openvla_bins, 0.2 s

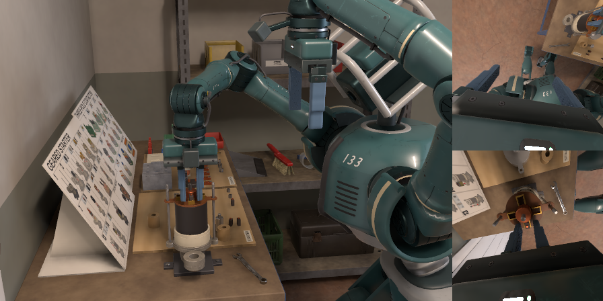R -75 94 1102, 1 95 32, 99 -5 12, 24. L 129 -64 848, 1 95 32, -14 -32 94, 110. Base. Camera 625, -1 -95 -32

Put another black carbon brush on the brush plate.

128 128 128 128 128 128 64 128 128 128 128 128 128 255 128 128 128
